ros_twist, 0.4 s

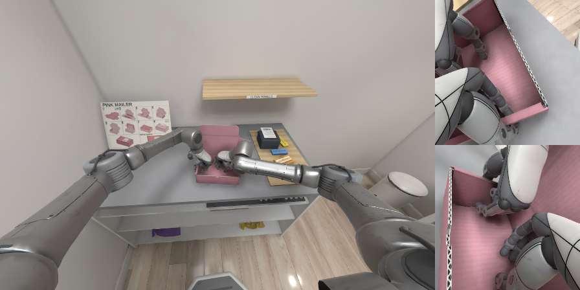R 652 -99 18, 0 0 -100, 75 66 0, 26, tips 15 30 133, 26 72 134, 7 73 134, -11 45 66. L 647 32 25, -2 43 -90, -1 90 43, 1, tips 16 -37 132, 19 -60 133, 7 -49 68, -11 -48 61. Base. Head -7 42. Camera 139 -10 681, 73 -9 -68, -12 -99 0

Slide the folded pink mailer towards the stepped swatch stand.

right_twist: {linear: {x: 0.001, y: 0.000, z: -0.002}, angular: {x: 0.00, y: 0.00, z: 0.00}}
right_gripper: {position: 0.032}
right_thumb: {thumb_x: 0.000, thumb_y: -0.003, thumb_z: -0.002}
right_index: {index_x: 0.000, index_y: 0.000, index_z: 0.000}
right_middle: {middle_x: 0.000, middle_y: 0.000, middle_z: 0.000}
right_ring: {ring_x: 0.000, ring_y: -0.001, ring_z: 0.005}
left_twist: {linear: {x: 0.004, y: 0.004, z: -0.001}, angular: {x: 0.00, y: 0.00, z: 0.00}}
left_gripper: {position: 0.000}
left_thumb: {thumb_x: 0.000, thumb_y: 0.014, thumb_z: 0.005}
left_index: {index_x: -0.003, index_y: -0.014, index_z: 0.008}
left_middle: {middle_x: 0.000, middle_y: 0.000, middle_z: 0.000}
left_ring: {ring_x: 0.000, ring_y: 0.000, ring_z: 0.000}
cmd_vel: {linear: {x: 0.000, y: 0.000}, angular: {z: 0.000}}
head: {pan: 0.00, tilt: 0.00}
